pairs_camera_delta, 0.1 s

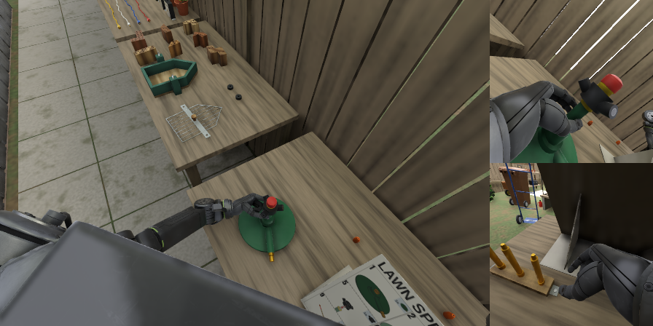R 532 468 488, 31 82 48, -89 43 -17, 16, tips 13 19 105, 13 59 106, 5 36 62, -8 34 55, -18 33 50. L 74 156 703, 86 44 -25, -51 72 -47, 17, tips 13 -25 104, 20 -54 105, 5 -54 105, -8 -34 54, -18 -33 49. Base. Camera 770, 0 -56 -83

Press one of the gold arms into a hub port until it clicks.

R: position x=+13 y=+21 z=-18 rotation rx=-4.2 ry=-7.4 rz=-5.3 grip=-1 index index_x=+0 index_y=+0 index_z=+0 middle middle_x=+0 middle_y=+0 middle_z=+0 ring ring_x=+0 ring_y=+0 ring_z=-1 little little_x=+0 little_y=+0 little_z=+0 | L: position x=-1 y=+0 z=+0 grip=-16 thumb thumb_x=+2 thumb_y=-19 thumb_z=-7 index index_x=-2 index_y=+12 index_z=-4 middle middle_x=-1 middle_y=+9 middle_z=-4 ring ring_x=+0 ring_y=+0 ring_z=-1 little little_x=+1 little_y=+0 little_z=-1 | base forward=+0 left=+0 turn_left=+0.0
